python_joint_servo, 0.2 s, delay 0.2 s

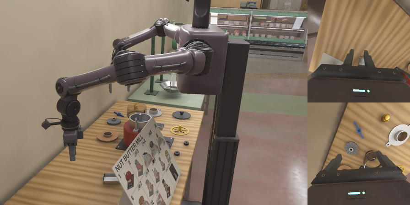R joints 106 62 -127 89 -67 8 2, 483 -405 199, 0 0 -100, -91 -41 0, 106. L joints 94 45 -117 78 -67 8 -42, 541 317 174, 0 0 -100, 25 -97 0, 30. Torso joints 819. Base. Camera 187 1230 780, 4 -93 -37, -100 -6 3
right.servo_j([1.848, 1.083, -2.212, 1.558, -1.172, 0.136, 0.034])
right.gripper.move(0.106)
left.servo_j([1.646, 0.791, -2.043, 1.363, -1.167, 0.136, -0.728])
left.gripper.move(0.030)
torso.move(0.819)
base.move(0.000, 0.000, 0.000)

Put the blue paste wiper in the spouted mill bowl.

right.servo_j([1.557, 0.978, -2.184, 1.267, -0.968, 0.165, -0.074])
right.gripper.move(0.046)
left.servo_j([1.649, 0.787, -2.059, 1.361, -1.154, 0.142, -0.724])
torso.move(0.821)
